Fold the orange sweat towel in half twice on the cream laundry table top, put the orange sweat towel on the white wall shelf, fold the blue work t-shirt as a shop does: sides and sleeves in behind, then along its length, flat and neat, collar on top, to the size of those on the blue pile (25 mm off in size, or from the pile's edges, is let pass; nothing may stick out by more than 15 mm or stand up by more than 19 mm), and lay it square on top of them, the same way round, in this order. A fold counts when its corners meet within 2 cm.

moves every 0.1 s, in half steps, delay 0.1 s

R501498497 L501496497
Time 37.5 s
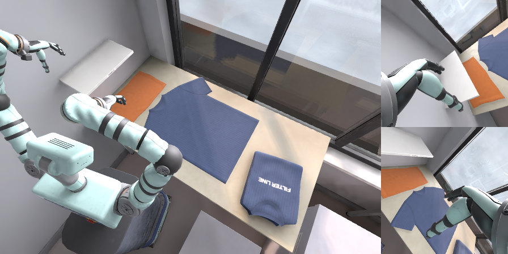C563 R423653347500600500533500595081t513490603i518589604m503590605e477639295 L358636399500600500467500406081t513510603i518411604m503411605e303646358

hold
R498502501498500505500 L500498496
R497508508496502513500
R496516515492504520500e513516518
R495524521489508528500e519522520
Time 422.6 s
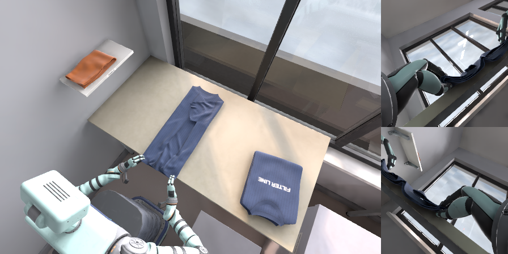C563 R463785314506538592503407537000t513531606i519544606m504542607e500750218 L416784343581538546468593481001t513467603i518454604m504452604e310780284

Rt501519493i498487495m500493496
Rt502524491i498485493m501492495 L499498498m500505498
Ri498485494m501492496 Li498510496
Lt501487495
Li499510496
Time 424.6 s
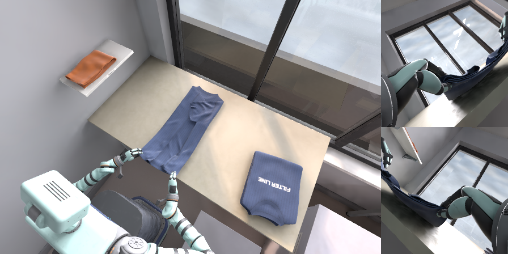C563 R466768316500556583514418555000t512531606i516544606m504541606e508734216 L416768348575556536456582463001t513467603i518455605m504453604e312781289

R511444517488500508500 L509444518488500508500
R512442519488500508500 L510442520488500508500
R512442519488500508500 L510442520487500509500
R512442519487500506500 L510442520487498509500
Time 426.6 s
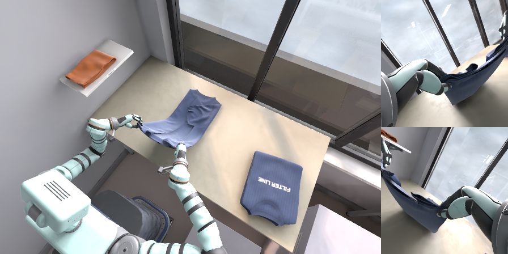C563 R478714335479584550533458585000t512531606i516544606m504541606e511684226 L427714367553585503438542434001t513467604i518455605m504453604e356752347

R505456511490500507500 L504456512489500505500
R501472506 L501472506
hold
hold
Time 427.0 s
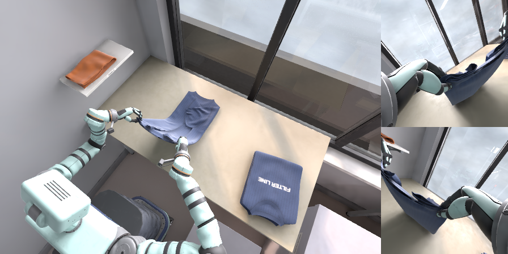C563 R479706337475587544534466587000t512531606i516544606m504541606e509679228 L429706369550587497436534431001t513467604i518455605m504453604e360742353

hold
hold
hold
R496496497
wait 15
R481484476496500502500 L480484474497500504500
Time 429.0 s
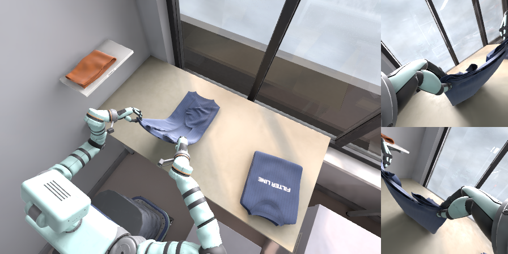C563 R479706337476586544534465587000t512531606i516544606m504541606e509679228 L429706369550587497436534431001t513467604i518455605m504453604e360742353

R466472454493500504500 L464472451496498504500
R461468448493500504500 L461468444496498504500e471460528
R462472450493500504500 L463470449495500503500
R467478456495500503500 L467476456495502503500
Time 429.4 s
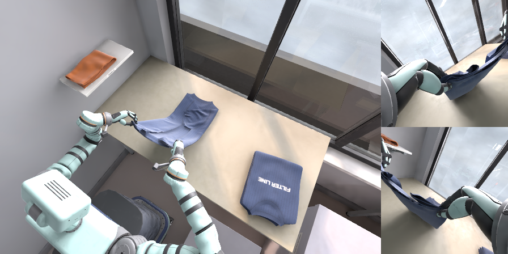C563 R473702330474587541535469588000t512531606i516544606m504541606e508676223 L423702361548588496436531430001t513468604i518455605m504453604e355736358

R472482462495500503500 L470480461493502504500
R476484465495500503500 L473484464493500504500e470462517
R475486468495500503500 L475486468
R479488472 L479488472497502504500
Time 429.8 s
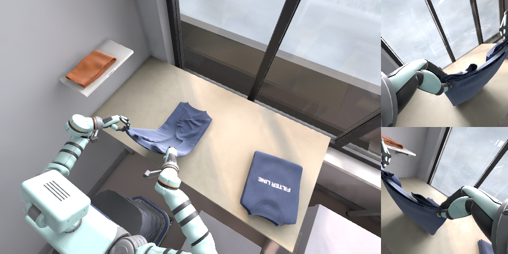C563 R467698321472588538536473589000t512531606i516544606m504541606e507674218 L417698352546588492436527429001t513468604i518455605m504453604e347727362

R482492478496498502500 L482490478497502504500
R485494483 L485492483496500502500
R489494487498500501500 L489494487
L492496493
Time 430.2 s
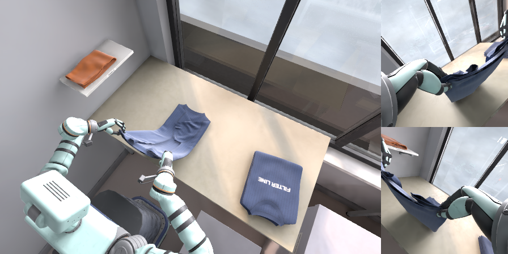C563 R464697316471589536536476590000t512531606i516543606m504541606e506673215 L413697347545589490435525428001t513468604i518455605m504453604e342721364

R496498497 L496498496
R498504501 L498502501
R499508503 L500508504
R501512506 L501512506e513530494
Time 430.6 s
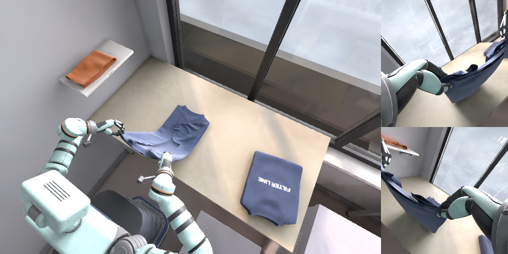C563 R463697315471589535536476590000t512531606i516543606m504541606e506673215 L413697347545589490435524428001t513468604i518455605m504453604e341721364

R503516510 L503516510
R506522513 L506522513
R508526516 L508526516
R510530520502500499500 L512530519502500499500
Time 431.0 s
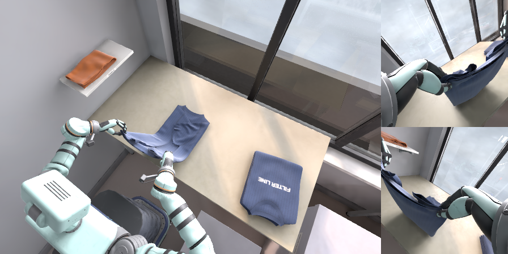C563 R464702318471589535536476590000t512531606i516543606m504541606e507675217 L414701349545589490435524428001t513468604i518455605m504453604e343728363

R512534523 L513534522e526564471
R516538528502500499500 L515538526502500499500e531568464
R520540530504500498500 L517540530504500498500e533568459
R521542534 L520544535e535568454
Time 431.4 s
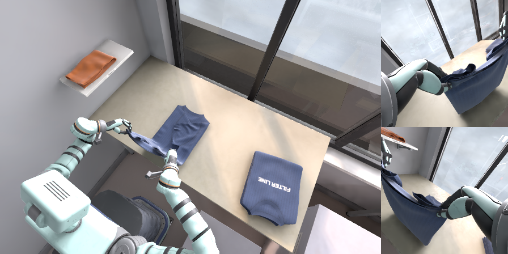C563 R467710323471589536536476590000t512531606i516543606m504541606e509678222 L417710355545589490435525429001t513468604i518455605m504453604e347740357

R521542537504500498500e507516532 L521542537504500498500
R512526523 L513524522
L503506505
hold
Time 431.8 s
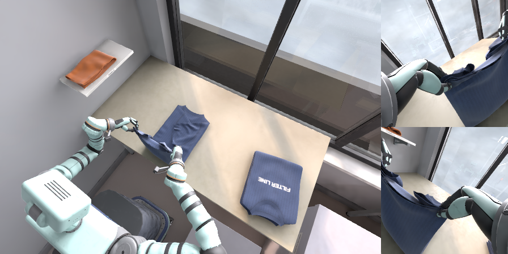C563 R472719331471588537536473590000t512531606i516543606m504541606e510681227 L422718362546588491435527429001t513468604i518455605m504453604e354752349

hold
hold
hold
R500496500 L500496500
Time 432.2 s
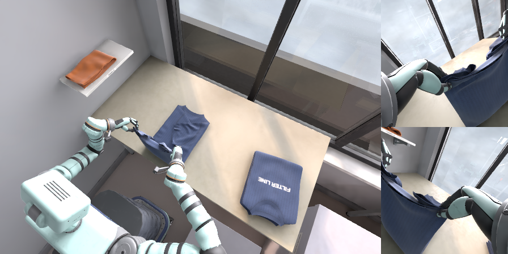C563 R472718330472588538536473589000t512531606i516543606m504541606e510681227 L421718362546588492435527429001t513468604i518455605m504453604e354752348

R500496500 L500494500
hold
hold
hold
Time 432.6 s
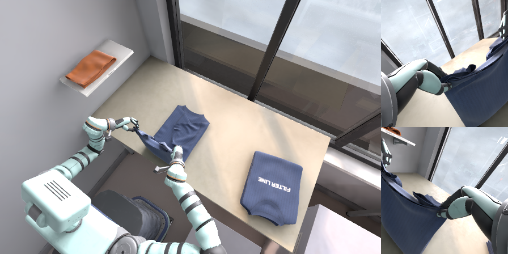C563 R472718331472588538536473589000t512531606i516543606m504541606e510681227 L422718362546588492435527429001t513468604i518455605m504453604e354752349

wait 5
B505500500
B516500500
B529500499
B540500499
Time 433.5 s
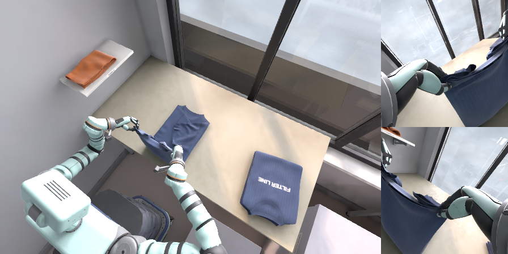C563 R473717332472588538536472589000t512531606i516543606m504541606e512681230 L422717363546588492435528429001t513468604i518455605m504453604e356752351

B548500499
B554501498
B555501498
B552500499
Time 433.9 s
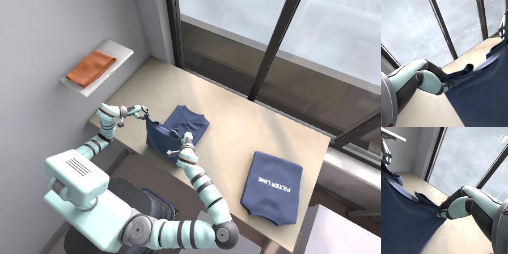C563 R485719351472588538536473589000t512531606i516543606m504541606e522681247 L435718383546588491435527429001t513468604i518455605m504453604e367752369

B547500499
B539500499
B527500499
B514500499
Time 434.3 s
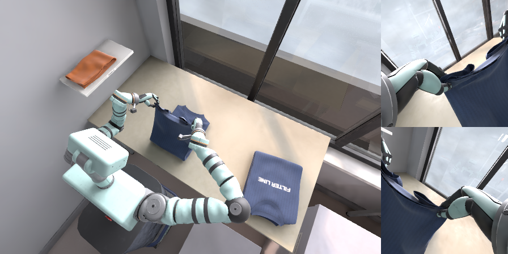C563 R497719368472588538537473589000t512531606i516543606m504541606e533681263 L447718400546588491434527430001t513468604i518455605m504453604e378752386

hold
hold
hold
hold
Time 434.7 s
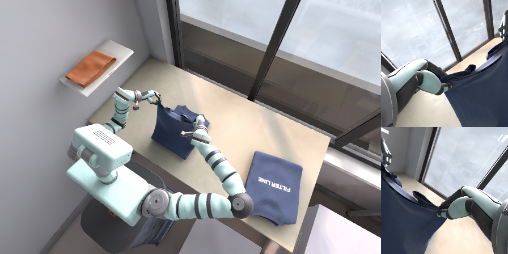C563 R498718370472588538537473589000t512531606i516543606m504541606e535681266 L448718402546588492434528430001t513468604i518455605m504453604e380752390

hold
hold
hold
hold
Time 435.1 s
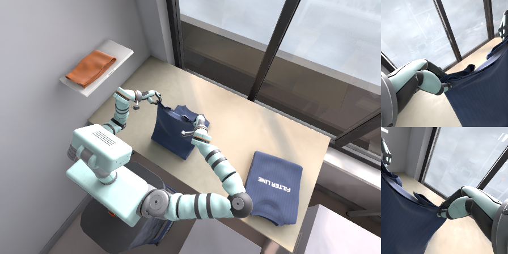C563 R498719371472588538537473589000t512531606i516543606m504541606e535681266 L448718403546588491434527430001t513468604i518455605m504453604e380752389

hold
hold
hold
hold
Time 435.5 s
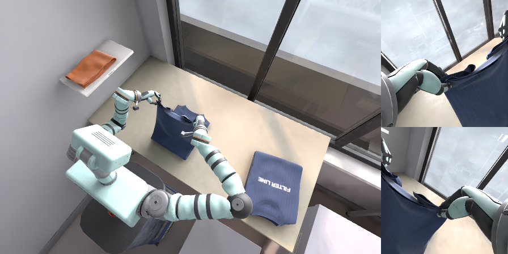C563 R498718370472588538537473589000t512531606i516543606m504541606e535681266 L448718402546588491434527430001t513468604i518455605m504453604e380752389

hold
hold
hold
hold
hold
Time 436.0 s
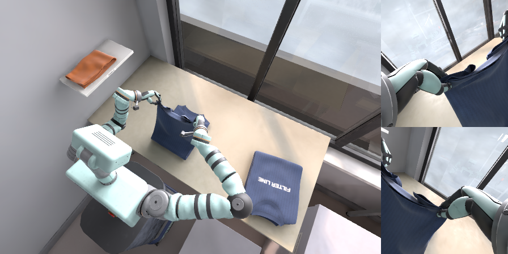C563 R498718370472588538537473589000t512531606i516543606m504541606e535681266 L448718402546588491434527430001t513468604i518455605m504453604e380752389

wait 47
R492482493498500501500 L491482491489502492500
R488466486496498502500 L484468486479504484500
R484462481495498503500 L480464483478506482500
R484462481495500503500 L480466483479506484500
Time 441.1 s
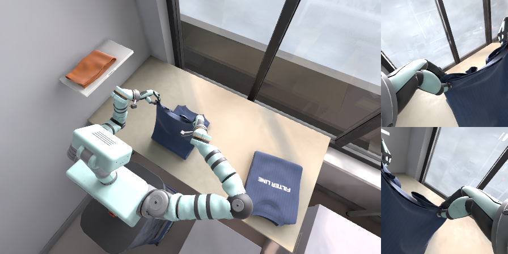C563 R497714368471589536536475590000t512531606i516543606m504541606e534678264 L447714400552583482435525428001t513468604i518455605m504453604e378751391

R484466481495500503500 L482470482478506487500e496496504
R483470479496500504500 L484472481479506488500
R484470477494500505500 L483472479481504489500
R484470477493500504500 L481472476481504489500
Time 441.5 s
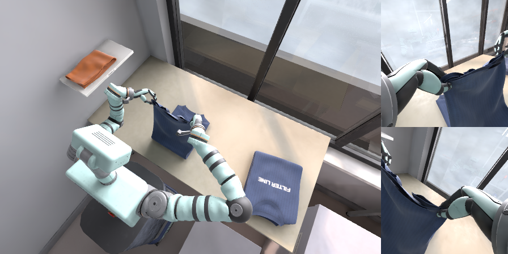C563 R494708365469589533537479590000t512531606i516543606m504541606e533676263 L444708396558575468434521428001t512468604i518455605m504453604e376750392

R481472476493500504500 L479472477481504489500
R480474474493498504500 L479474477482502491500
R481476476493498504500 L479480477484502495500m500504499e487494506
R482482478493500504500 L481484476486502498500e488494504
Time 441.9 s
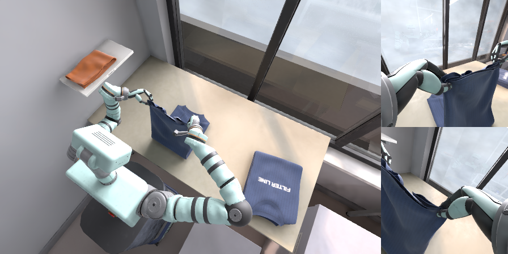C563 R490703359466590529537485592000t512531606i516543606m504541606e532674260 L440703391563565457434516427001t512468604i518455605m504453604e372748394

R483490475494500505500 L484490477489502501500e483492506
R483496475492500506500 L482496478491500504500e477492507
R481500476490500507500 L482502473489500505500i499510496m500504498
R481502476489500505500 L482502473489502505500
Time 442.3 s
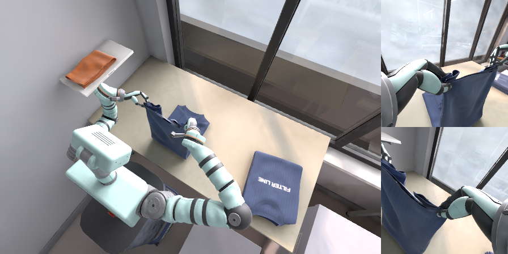C563 R487701354463590524538491592000t512531606i516543606m504541606e531672258 L436701386563561451434509426001t512468604i518455605m504454605e368746396

R484506477489500505500 L482504478490502507500
R488506479490500507500 L484506481490500507500
R490506485492500506500 L490508485493500504500
R493508490495500503500 L493508490495500503500
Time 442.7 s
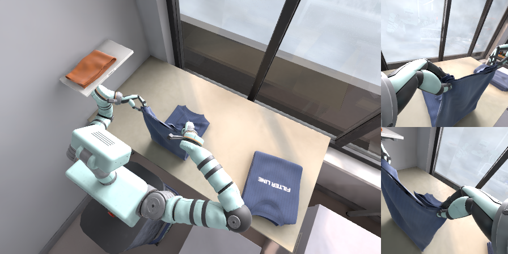C563 R483702349458589517538500592000t512531606i516543606m504541606e531672256 L433702381559560446433499426001t512468604i518455605m503454604e362744397

R496512496496500502500 L496512496
R497516499496500502500 L497514499497500504500e504518491
R497518499496500502500 L497518499e505522488
R497520499 L499520498498502501500
